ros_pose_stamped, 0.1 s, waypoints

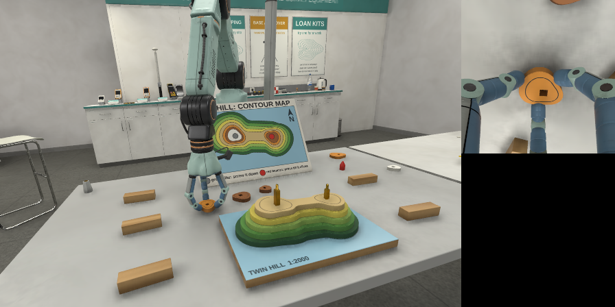R 454 -222 823, 1 0 -100, 100 -5 1, 38, tips 0 -25 146, 24 14 146, -24 14 146. Base. Camera 1024 -304 1128, -92 25 -28, 28 96 -5
pose: {position: {x: 0.4541, y: -0.2221, z: 0.8227}, orientation: {x: 0.724, y: 0.690, z: 0.001, w: 0.003}}
gripper: {position: 0.0377}
thumb: {thumb_x: 0.0000, thumb_y: -0.0253, thumb_z: 0.1462}
index: {index_x: 0.0242, index_y: 0.0139, index_z: 0.1460}
middle: {middle_x: -0.0236, middle_y: 0.0138, middle_z: 0.1461}
base: {forward: 0.0000, left: 0.0000, turn_left: 0.000}

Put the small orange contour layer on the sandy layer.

pose: {position: {x: 0.4652, y: -0.2061, z: 0.8704}, orientation: {x: 0.773, y: 0.635, z: 0.001, w: 0.004}}
gripper: {position: 0.0230}
thumb: {thumb_x: 0.0000, thumb_y: -0.0089, thumb_z: 0.1391}
index: {index_x: 0.0042, index_y: 0.0024, index_z: 0.1359}
middle: {middle_x: -0.0037, middle_y: 0.0023, middle_z: 0.1360}
base: {forward: 0.0000, left: 0.0003, turn_left: 0.000}
